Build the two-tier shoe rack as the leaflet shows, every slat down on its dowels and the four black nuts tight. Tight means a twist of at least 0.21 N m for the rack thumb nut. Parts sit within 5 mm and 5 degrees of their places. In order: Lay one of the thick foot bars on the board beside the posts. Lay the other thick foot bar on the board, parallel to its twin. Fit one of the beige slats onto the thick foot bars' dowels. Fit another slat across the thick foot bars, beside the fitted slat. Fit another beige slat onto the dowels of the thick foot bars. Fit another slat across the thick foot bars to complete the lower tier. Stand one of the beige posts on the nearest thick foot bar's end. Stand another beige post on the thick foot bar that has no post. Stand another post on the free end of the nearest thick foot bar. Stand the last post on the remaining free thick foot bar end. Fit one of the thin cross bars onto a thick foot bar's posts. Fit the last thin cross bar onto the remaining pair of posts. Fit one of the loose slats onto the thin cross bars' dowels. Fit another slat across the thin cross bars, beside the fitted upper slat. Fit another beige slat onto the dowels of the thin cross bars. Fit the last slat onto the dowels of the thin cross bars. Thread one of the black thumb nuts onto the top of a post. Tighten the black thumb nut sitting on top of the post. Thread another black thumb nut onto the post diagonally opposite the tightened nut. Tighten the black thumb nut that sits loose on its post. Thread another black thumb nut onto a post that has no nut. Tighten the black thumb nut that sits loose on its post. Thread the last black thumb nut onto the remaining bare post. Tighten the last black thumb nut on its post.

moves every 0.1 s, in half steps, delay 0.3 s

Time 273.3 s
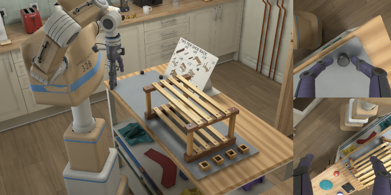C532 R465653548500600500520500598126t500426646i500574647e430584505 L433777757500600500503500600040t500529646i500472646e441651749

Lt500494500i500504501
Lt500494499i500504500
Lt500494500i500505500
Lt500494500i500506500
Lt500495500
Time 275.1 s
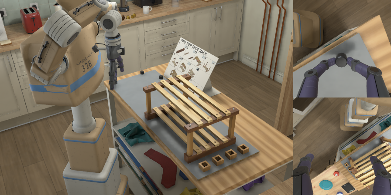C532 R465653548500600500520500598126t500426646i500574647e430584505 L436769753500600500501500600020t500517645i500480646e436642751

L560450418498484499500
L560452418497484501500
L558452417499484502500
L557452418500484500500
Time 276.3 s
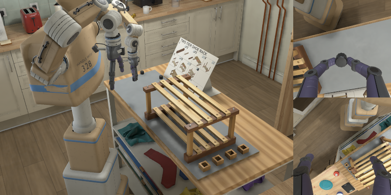C532 R465653548500600500520500598126t500426646i500574647e430584506 L473738704500600500469500595019t500517645i500480646e451645746

L558450417500484500500e588454428
Re500500500 L557450419500484500500e578446421
L557454419500484500500e567440416
L559462415500484500500e561438407
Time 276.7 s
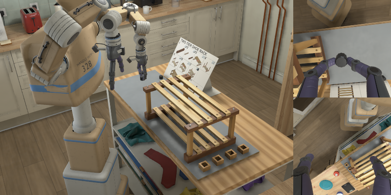C532 R465653548500600500520500598126t500426646i500574647e430584506 L486728687500600500458500591019t500517645i500480646e471644734

L560472413500484500500e551442403
L562480412500484500500e542448398
L565484411498484499500e534460397
L565486411499484497500e527478398
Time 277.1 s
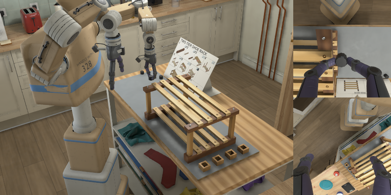C532 R465653548500600500520500598126t500426646i500574647e430584506 L499719669500600500447500585019t500517645i500480646e486632717

L562486412499482497500e522494395
L562486412499482497500
L562486412499484497500
L558488417498484499500
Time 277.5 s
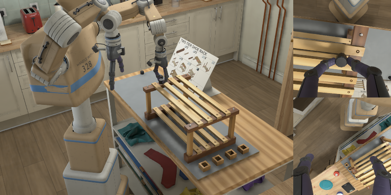C532 R465653548500600500520500598126t500426646i500574647e430584506 L513716651499600500437499578019t500517645i500480646e493623695

L550490429498486499500
L537492449499490497500
L519494473
L503496493
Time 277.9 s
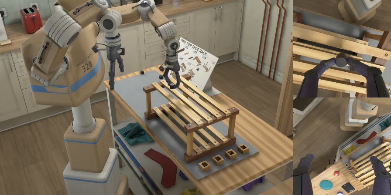C532 R465653548500600500520500598126t500426646i500574647e430584506 L525714635499600500429499571019t500517645i500480646e495625672

hold
hold
hold
hold
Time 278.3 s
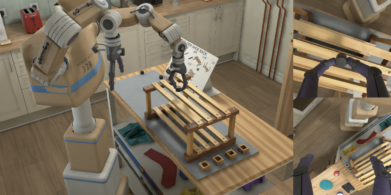C532 R465653547500600500520500598126t500426646i500574647e430584506 L532713625500600500425500566019t500517645i500480646e494626661

L496498505
L495498506
hold
L496498505
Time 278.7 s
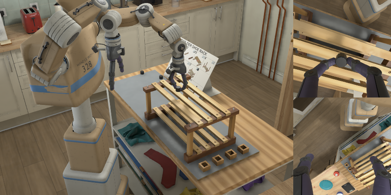C532 R465653548500600500520500598126t500426646i500574647e430584506 L532713625500600500425500566019t500517645i500480646e494627661

hold
hold
B501499498
B505496486
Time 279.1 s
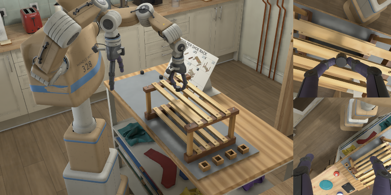C532 R465653548500600500520500598126t500426646i500574647e430584506 L532713626500600500425500566019t500517645i500480646e494626662

B510491468
B514486454
B516484449
B515485452
B512489464
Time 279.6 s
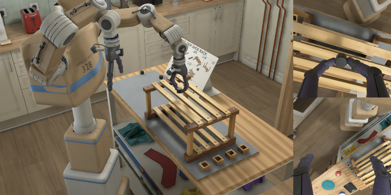C532 R463652544500600500524500597126t500426646i500574647e427584502 L534713619500600499428501569019t500517645i500480646e498627656

B506495482
L494496515t500469483i500546470 B506496483
B511493471
B517489455
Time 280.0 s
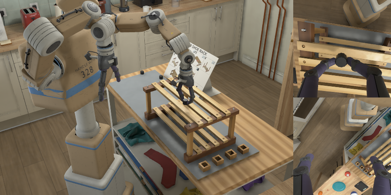C532 R459653527500600501537500593126t500426646i500574647e417584493 L539713593500600500438500578019t500517645i500480646e507626636

B518488449
B518488451
B513491465
B507496482
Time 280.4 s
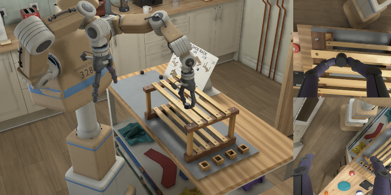C532 R455652523500600499544501590126t500426646i500574647e411584489 L540713581500600499444501583019t500517645i500480646e513627624

hold
hold
hold
hold
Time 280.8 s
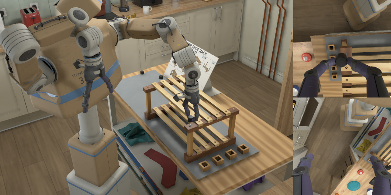C532 R450653510500600501554499584126t500426646i500574647e402584484 L541713559500600500454500589019t500517645i500480646e519626608

hold
hold
hold
hold
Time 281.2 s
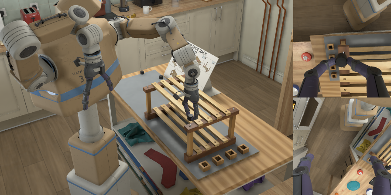C532 R451653512500600500553500585126t500426646i500574647e403584484 L541713561500600499453500589019t500517645i500480646e518627608

hold
hold
L498500504
L498504506
